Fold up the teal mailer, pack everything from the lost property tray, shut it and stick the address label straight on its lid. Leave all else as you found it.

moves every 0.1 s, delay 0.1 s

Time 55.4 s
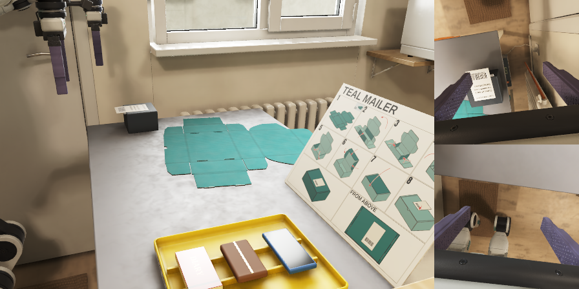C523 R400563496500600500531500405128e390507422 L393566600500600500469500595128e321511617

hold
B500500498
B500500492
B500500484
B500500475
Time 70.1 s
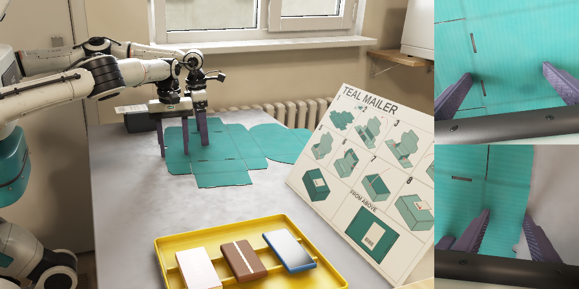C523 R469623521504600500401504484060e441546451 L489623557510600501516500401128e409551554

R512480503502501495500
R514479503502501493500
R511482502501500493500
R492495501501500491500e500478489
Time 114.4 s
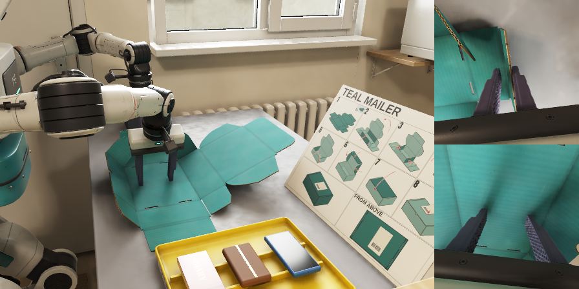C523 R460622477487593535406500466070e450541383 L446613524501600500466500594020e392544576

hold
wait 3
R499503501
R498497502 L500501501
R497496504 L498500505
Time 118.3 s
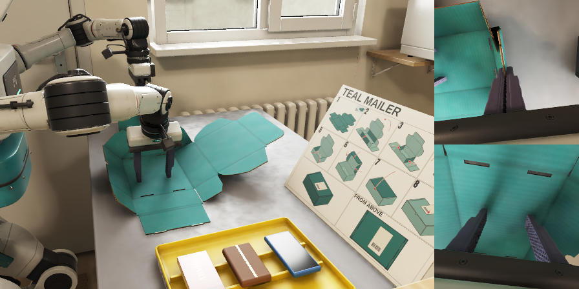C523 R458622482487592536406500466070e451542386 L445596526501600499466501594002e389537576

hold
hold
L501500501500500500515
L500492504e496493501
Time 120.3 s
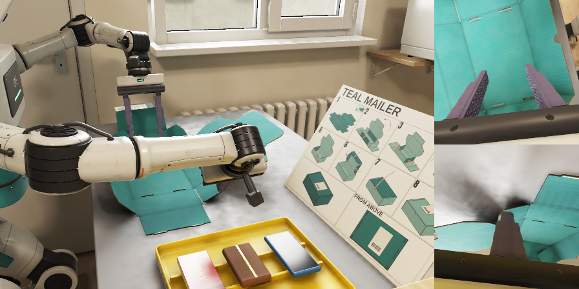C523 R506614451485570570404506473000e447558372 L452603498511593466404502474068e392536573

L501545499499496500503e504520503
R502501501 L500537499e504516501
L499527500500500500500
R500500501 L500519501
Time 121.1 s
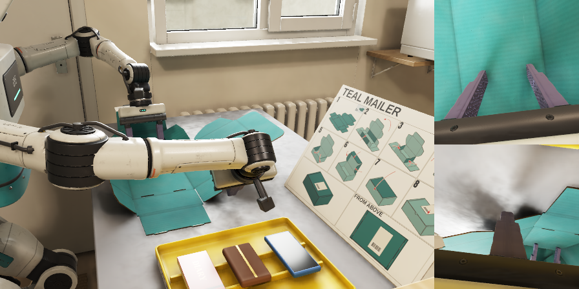C523 R510617453486570570404507474000e450560380 L453622497513593465406500466071e394545575

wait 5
R502501501
hold
hold
hold
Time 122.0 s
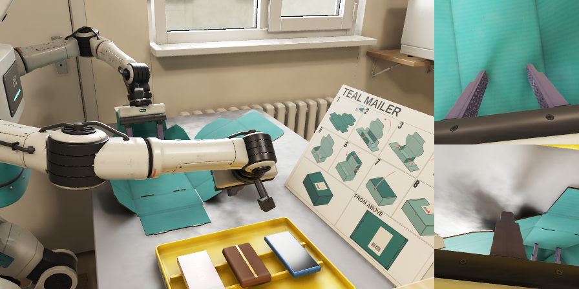C523 R510617453486570570404507474000e450560380 L453622497513593464406500466071e393545575

R501508502
R501514505
R498512511
R494506515
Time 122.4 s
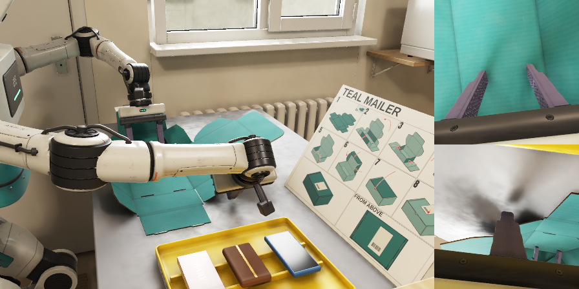C523 R510620455486570570404507474000e451562381 L453622497513593464406500466071e393545575

R488502509
R482500500e494494480
R471499497e489491472
R459500498
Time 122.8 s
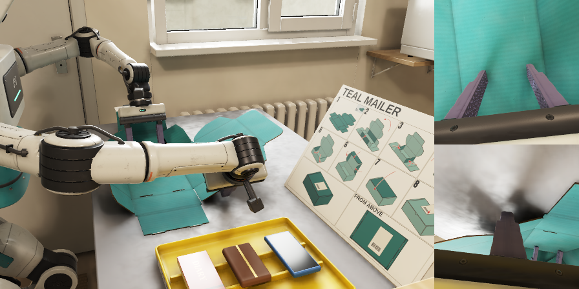C523 R506620457488570570403508475000e449561377 L452622497513593465406500466071e393545575

R457500499 L502510499
R466499497
R477491497500498501500
R482486502
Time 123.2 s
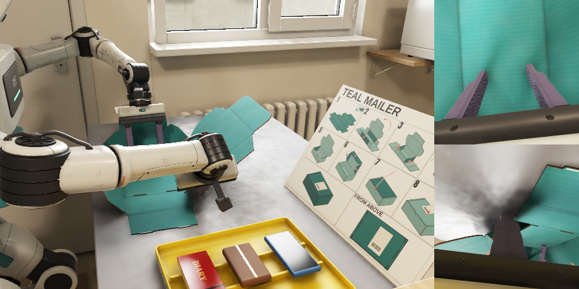C523 R490618456487570570404507474000e442558364 L452622498513593465406500466070e393545575

R489481515
R495481526
R502489532
R507499531
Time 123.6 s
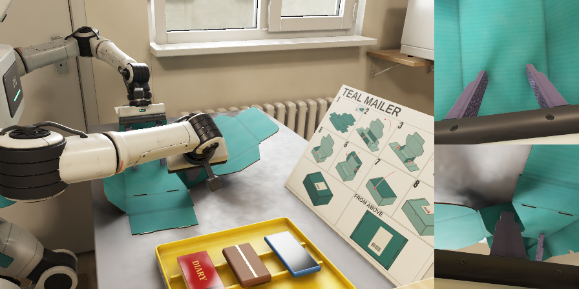C523 R485611464486570570404507473000e441555363 L452622497513593465406500466071e394545575

R508507530e514497525
R506509526e511498521
R503502504e501500502
R497495480
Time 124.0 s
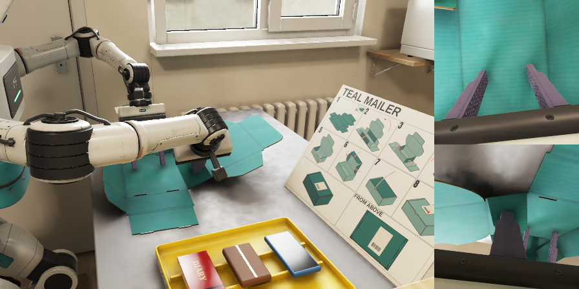C523 R488612475485570569404507472000e447554374 L452622497513593465406500466071e393545575

R492495467
R489498464
R486501460
R483503456
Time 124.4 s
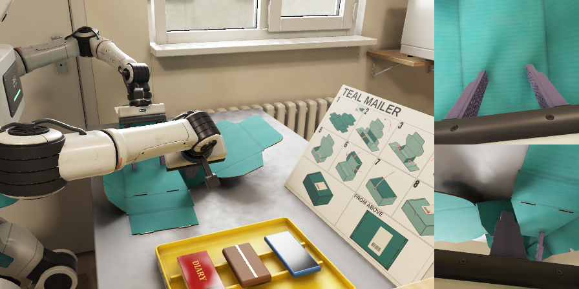C523 R483610461486570570404507473000e441554363 L452622497513593465406500466071e394545575

R480505456
R477506459
R471506464
R465506468
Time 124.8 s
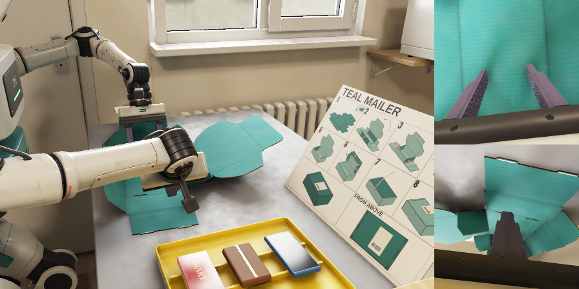C523 R474612442486570570404508473000e428556348 L452622497513593465406500466071e394545575

R461507472
R460508476
R458511484
R457515495
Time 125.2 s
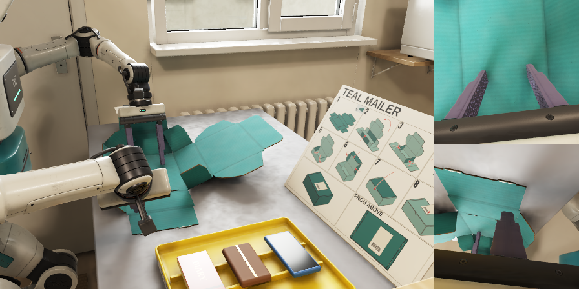C523 R456615430486570570404508473000e410558337 L452622497513593465406500466071e394545575

R463514513
R475512527
R504507527
R530502523
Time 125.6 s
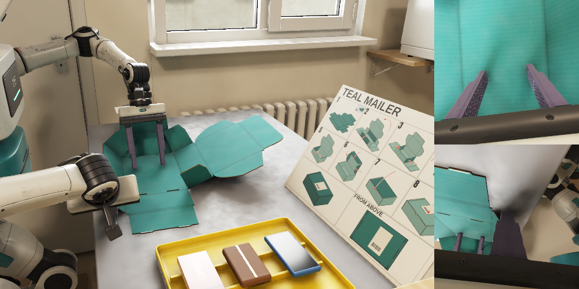C523 R442620436486571569404507473000e402559334 L453622498513593466406500466071e394545575

R538501522
R530500520e532496517 Le501503499
R523497519
R518492519
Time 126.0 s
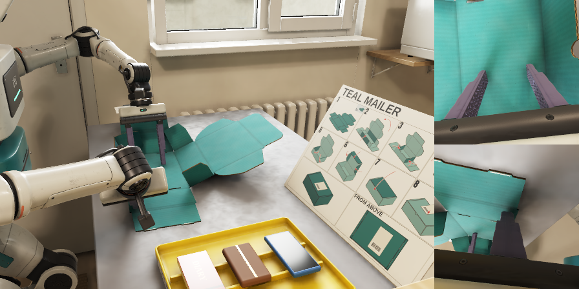C523 R456619443485570570404507473000e416558340 L453622498513593466406500466071e394545575

R508486524
R498481528
R487486526
R480495522
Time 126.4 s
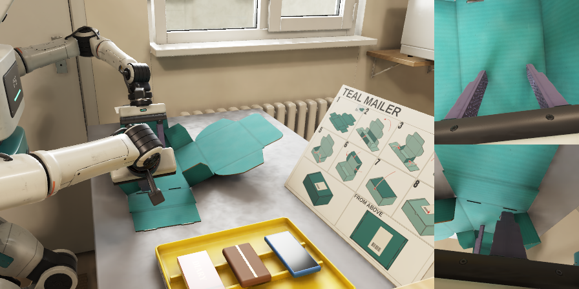C523 R457612454485570570404507473000e424556345 L453622498513593465406500466071e394545575

R477501519
R482503514
R509501495
R535498476499498499510
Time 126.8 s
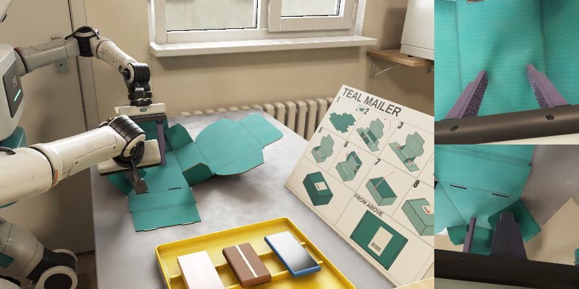C523 R449612460485570569404507473000e426555347 L453622498513593465406500466071e394545575

R535497474497488494500
R521498480494476489518
R515498484492471486500e519491517
R514498484492471484519e517488517
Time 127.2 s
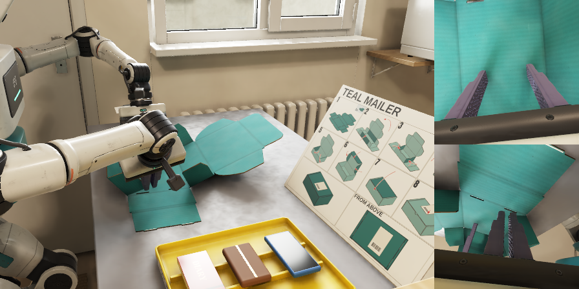C523 R462611450478576561415515450017e429555349 L453622498513593465406500466071e394545575

R515499483492471484500
R515500482491471485509
R515502482491471485500
R515504482492471485509
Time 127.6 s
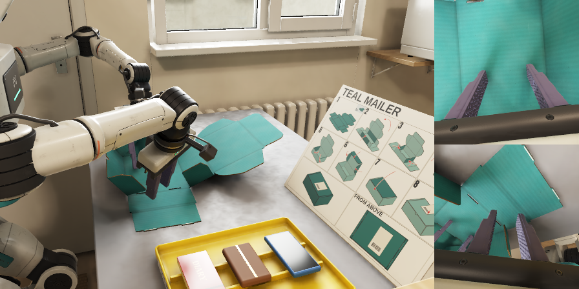C523 R468610442476588540450524417036e436551357 L453622498513593465406500466071e394545575

R516505482492471485500
R516505481491471485509e506491510
R516506481492471485500
R516507482492472486506
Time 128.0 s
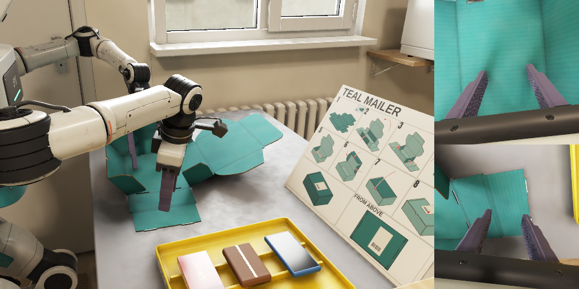C523 R475612434484597519497518402054e439548362 L453622498513593465406500466071e394545575

R514512486493476487500
R511516491494480489500
R507512495497489494500
hold
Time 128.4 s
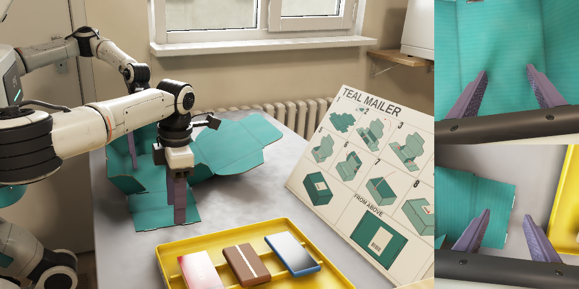C523 R480617428498600506533506406060e440548362 L453622498513593465406500466071e394545575

R501501499500500500500
hold
R499502501
R490505505500504500500 L499510498
R481509509500507500500 L499511498
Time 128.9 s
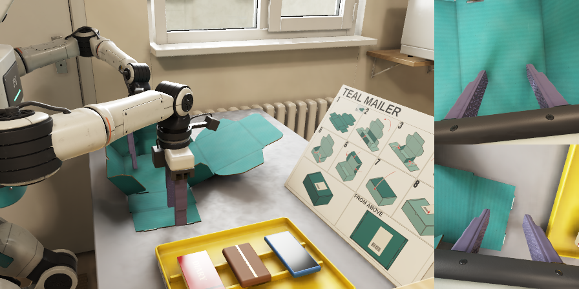C523 R479618429498600506533506406060e440548362 L453622498513593465406500466071e394545575

R485515508
R494519507500502501500
R498514509
R498505510
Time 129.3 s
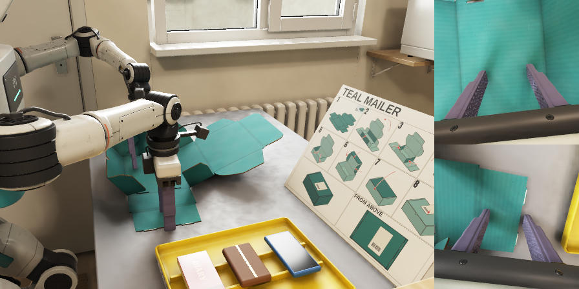C523 R474624432498600505527505404061e440550362 L453622498513593465406500466071e393545575

R497503510
R498501509
R498495508e500494501
R498489509e500493501
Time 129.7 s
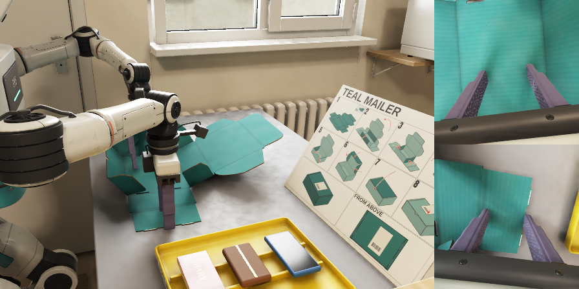C523 R473624434499600504527504404062e441550364 L453622498513593465406500466071e394545575

R497483510504499501500
R497481512506499502500
R496479515507500502500
R497482514509500503500
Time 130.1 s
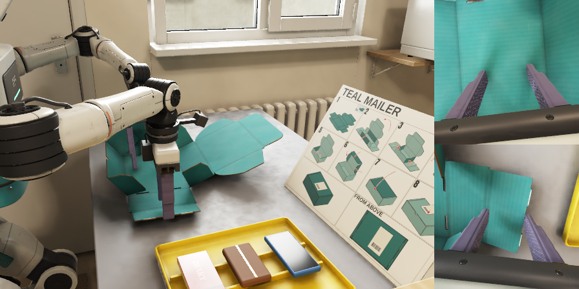C523 R473616435498600506527507404062e441547364 L453622498513593465406500466071e394545575

R501495499512499504500
R506509483513500504500
R507513481509500502500
R504510488505500501500
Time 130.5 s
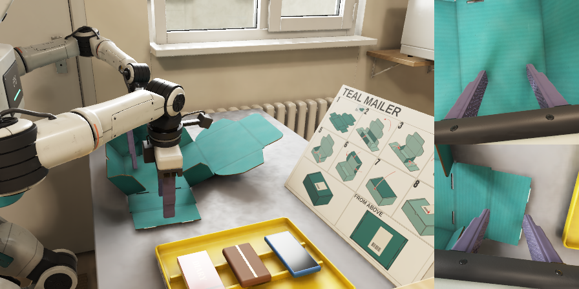C523 R474615432494598520527521406060e436549358 L453622498513593465406500466071e393545575

R502505495
hold
hold
hold
R501505501496500499500
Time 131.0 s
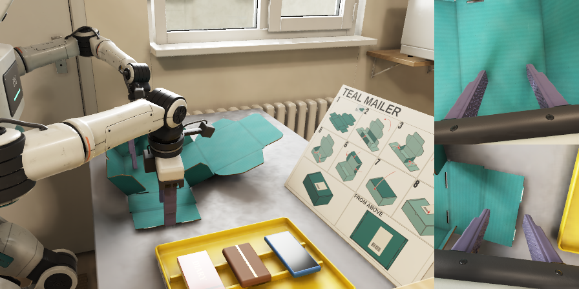C523 R474617430494597523527524407060e434551354 L453622498513593465406500466071e394545575

R501508502491500498500
R500509503490500498500
R500509503491500497500
R499511503493500498500
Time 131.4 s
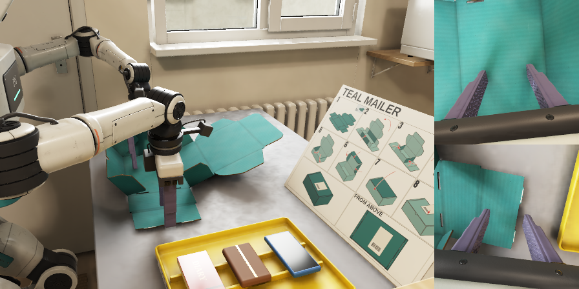C523 R474619431496599513527514405060e437550358 L453622498513593465406500466071e394545575

R499512505496500499500e507497510
R499508508498500500500
R498503510
R498500509
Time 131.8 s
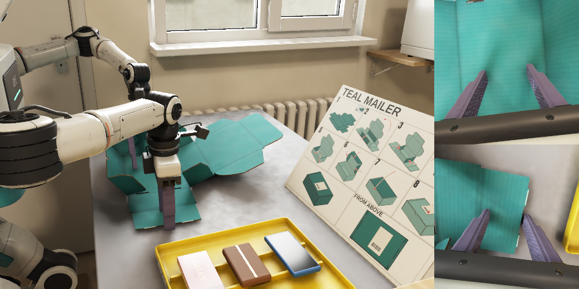C523 R474623433498600506527506404060e440549363 L453622498513593465406500466071e394545575

R498499509501500500500
hold
R498499508
hold
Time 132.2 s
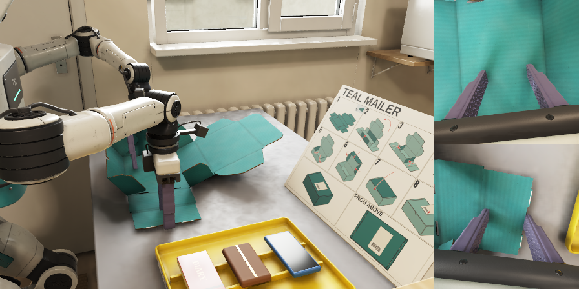C523 R473623434499600504527504404062e441549364 L453622498513593465406500466071e394545575

hold
R498496508
R498492508
R498489508
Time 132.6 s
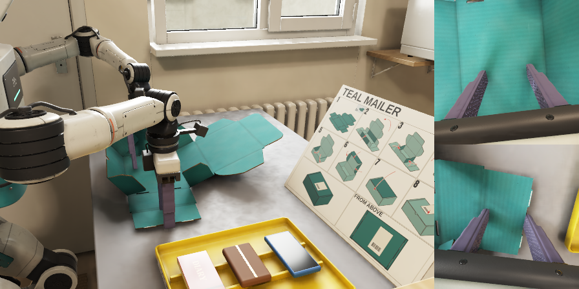C523 R473623434499600503527503404062e442549365 L453622498513593465406500466071e394545575

R498489509504499501500
R497488510505500501500
R497487511506500502500
R497487512507500502500
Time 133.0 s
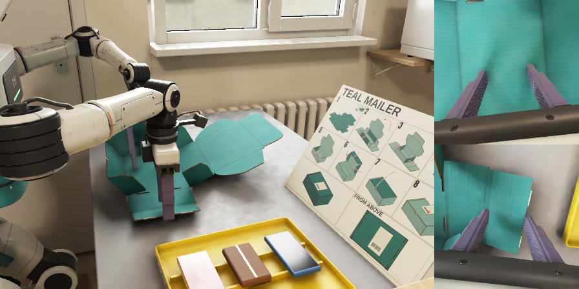C523 R473617435499600505527505404062e441547364 L453622498513593465406500466071e394545575

R497488512507500502500
R498493509
R500500502504500502500
R503507490507500502500
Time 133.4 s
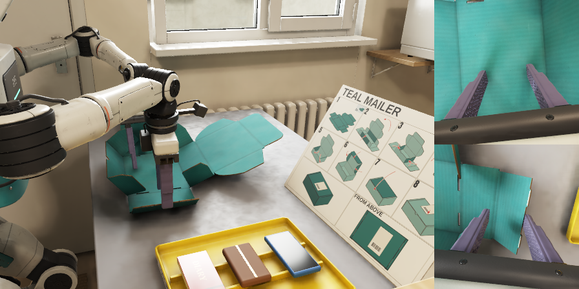C523 R472612438497599511527511404061e440546363 L453622498513593465406500466071e394545575

R506512479511500503500
R506515480510500503500
R505515488507500503500
R503509496504500501500
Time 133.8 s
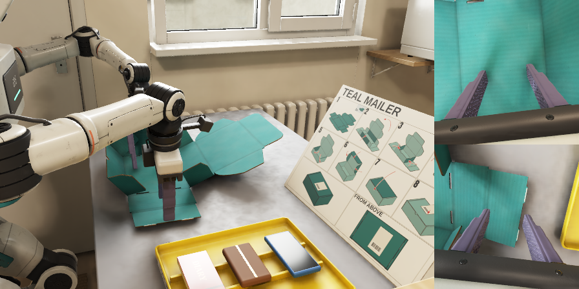C523 R474616431494597523526524407060e434551355 L453622498513593465406500466071e393545575

R502503498
hold
hold
R500506501503500502500
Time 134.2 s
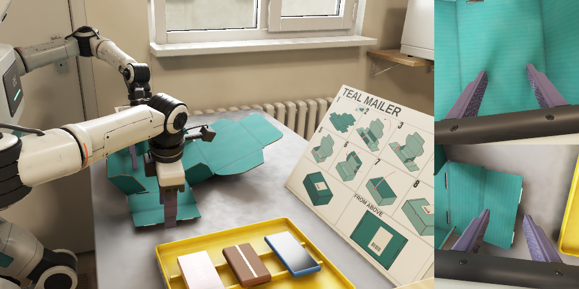C523 R474618430493596526526527407060e433553353 L453622498513593465406500466071e393545575

R500509502505500502500
R500507504505500501500
R499503508503500501500
R498501510
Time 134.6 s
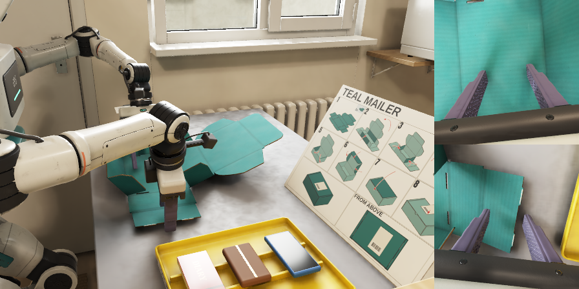C523 R474620431491594532526533409060e432554352 L453622498513593465406500466071e393545575

R498500510
R498495507
R499489506
R498486507e502492503
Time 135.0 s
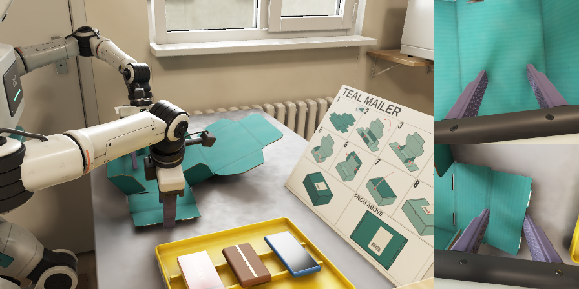C523 R473620434491594532525533409061e433554353 L453622498513593465406500466071e394545575

R498487509
R497488510
R497490511
R497492512499500500500
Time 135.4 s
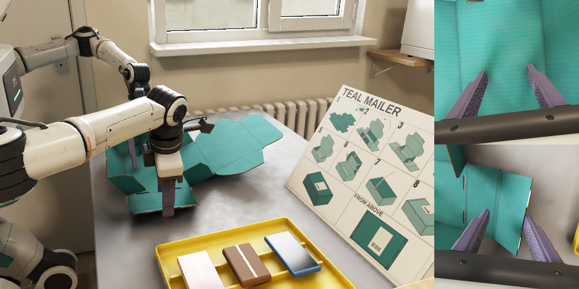C523 R472613436491594532526533409061e434551355 L453622498513593465406500466071e394545575

R497494514497500499494
R497497514495500499500
R497501513493499498482
R498504511489500497500
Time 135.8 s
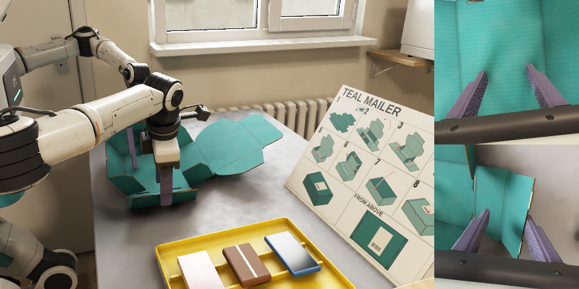C523 R471610441492596527526528408061e438549359 L453622498513593465406500466071e394545575

R498505508486500496471
R500507503485500496500
R502508498486500496500
R502505497492500497500
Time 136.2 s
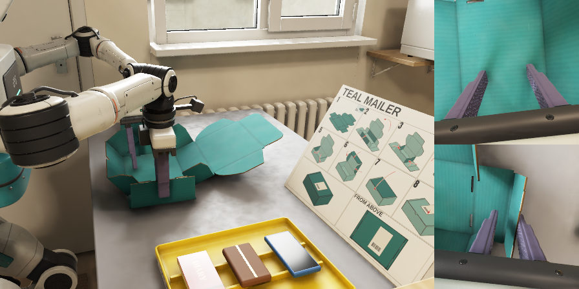C523 R470612444497600507527508404032e444545370 L453622498513593465406500466071e394545575

R502502499497500499500
hold
R501501501500500500488
hold
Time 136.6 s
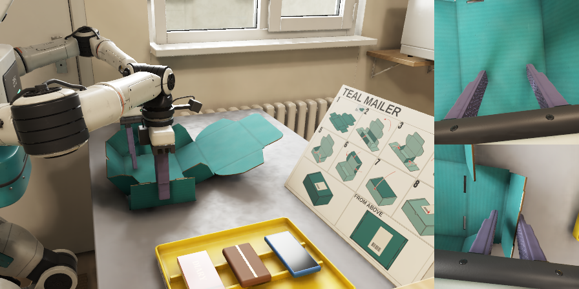C523 R470613444500600500527500404032e446544373 L453622498513593465406500466071e394545575

hold
hold
R501502500500500500480
hold
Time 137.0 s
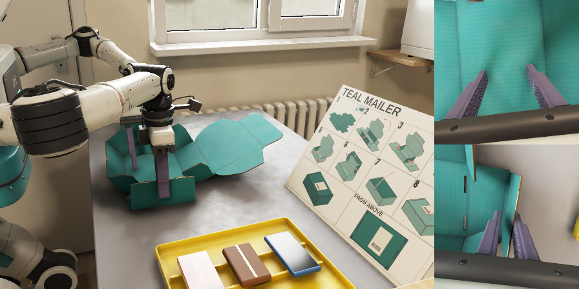C523 R470613444500600500527500404020e446544373 L453622498513593465406500466071e394545575

hold
R501501500
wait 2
L499504498
R502500501 L499498498
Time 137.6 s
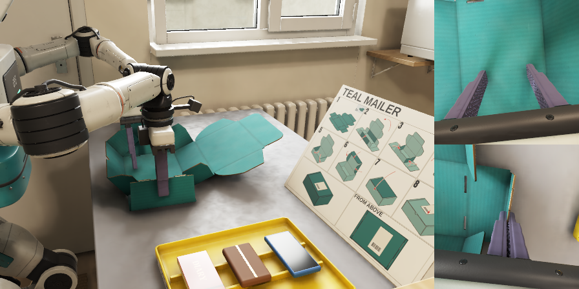C523 R470613444500600500528500404002e446544373 L453622498513593465406500466071e394545575

R504500499500499500500 L499497497
R505500496 L500497497
R507501493499498500500 L501498497500501500500
R508501492499497500500 L501500497
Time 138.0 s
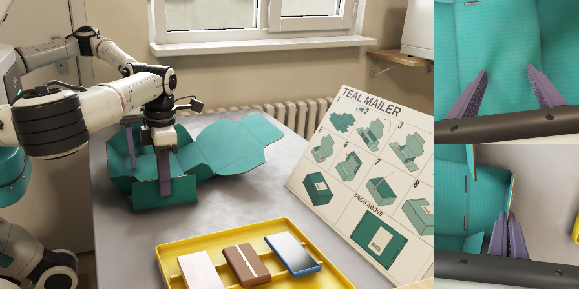C523 R472613443500600501529501404002e445544372 L452622497512593465406500466071e394544574

R507501493499498500500 L500503498
R505501496499499500500 L500505499
R502501498 L500507500
R500500499e499495500 L500509501
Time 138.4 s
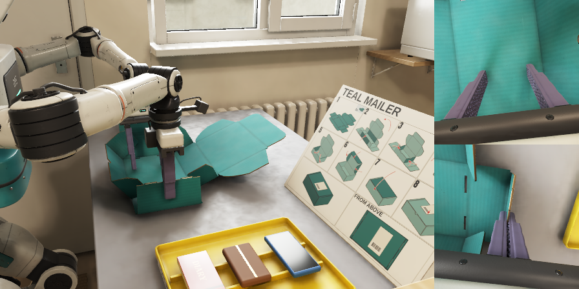C523 R475613441500600500532500405002e445544371 L453622496512593465406500467071e394545574

R500493500 L500510501
R499485502
R498479505
R497475509
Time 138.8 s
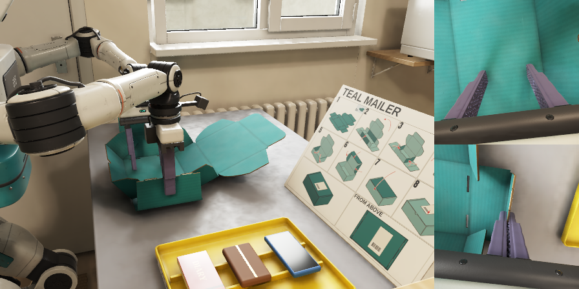C523 R474610441500600500532500405002e445542372 L453622496513593465406500467071e394545574

R495474514
R493475519
R491478525
R490483530
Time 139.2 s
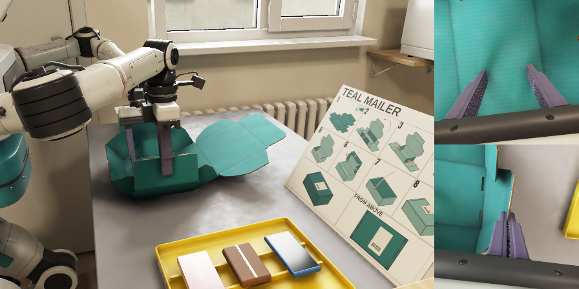C523 R472600447500600500532500405002e446537377 L453622496513593465406500467071e394545574

R489489533
R488493534501499501500e505491526
R489500532e504494524
R490505528e504499521 L500510501500500500500
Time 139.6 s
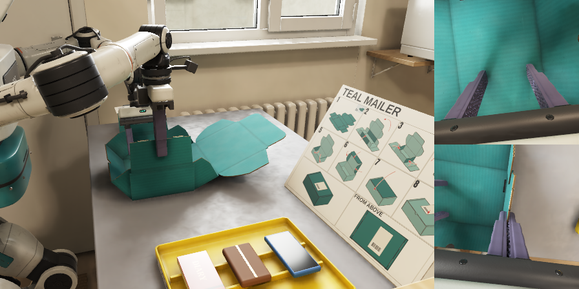C523 R468595460501600498532498405002e449533389 L453622496512593465406500467071e394545574

R492507523e504502516
R494506518e502501509
R498500505
R503494491
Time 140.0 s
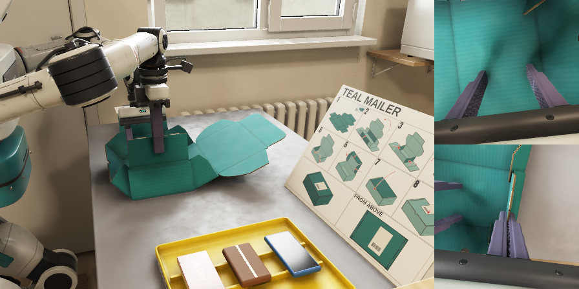C523 R465597469501600497532497405002e450532397 L453622496513592464406500467071e394545574

R507492480
R509493474
R509497474
R508500477 L499507501
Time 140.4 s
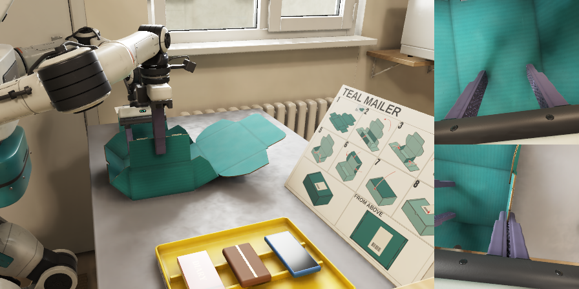C523 R467595461500600500532500405002e449533389 L453622496513592464406500467071e394545574

R505500486 L499495501
R502500495 L500479503501500501522
L503461512503500503500
L504455522505500507540
